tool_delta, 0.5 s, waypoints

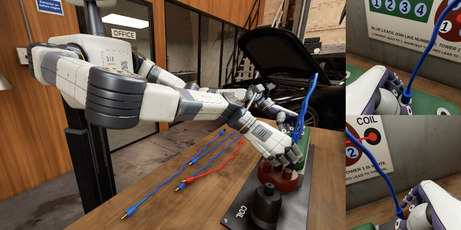R 322 253 397, 68 71 15, 24 -2 -97, 11, tips 15 28 124, 15 66 125, 6 43 74, -10 40 65, -22 40 59. L 457 273 573, -7 72 -69, -99 0 11, 17, tips 15 -25 124, 15 -69 125, 7 -43 74, -10 -40 65, -21 -39 59. Base. Camera 1202, -1 30 95, 100 3 0

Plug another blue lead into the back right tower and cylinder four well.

R486462444500474488489t501511498i502490498m500500498r500500498l501500499 L467516428500473511503t500502500i500498500m500500500r500500499l500500500 B500500500
